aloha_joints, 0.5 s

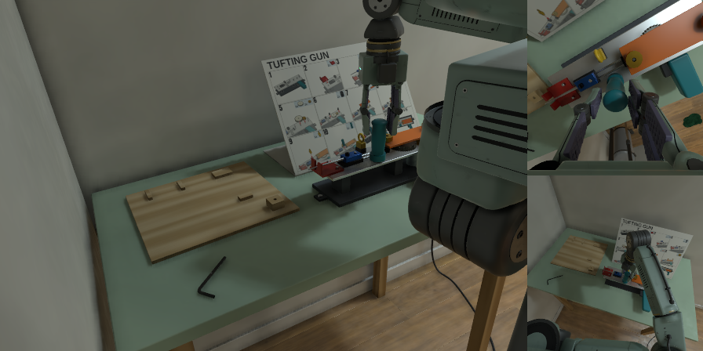R joints 95 105 -70 112 112 -101 -120, 565 -246 155, 0 0 -100, -61 -79 0, 39. Torso joints 593. Base. Camera 58 382 457, 75 -48 -46, -58 -81 -9
[1.663, 1.833, -1.229, 1.961, 1.950, -1.770, -2.100, 0.33, 0.593, 0.000, 0.000, 0.000]

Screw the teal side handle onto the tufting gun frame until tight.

[1.647, 1.792, -1.203, 1.962, 1.927, -1.813, -2.811, 0.00, 0.592, 0.000, 0.000, 0.000]
